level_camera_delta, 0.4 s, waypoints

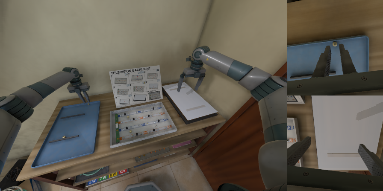R 328 436 570, 0 100 0, 99 0 14, 128. L -473 559 567, 0 100 0, 97 0 25, 23. Base. Camera 610, 0 66 75, 100 0 0

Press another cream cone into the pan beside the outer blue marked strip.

R500500500500500500500 L500520500500500500500 B500500500
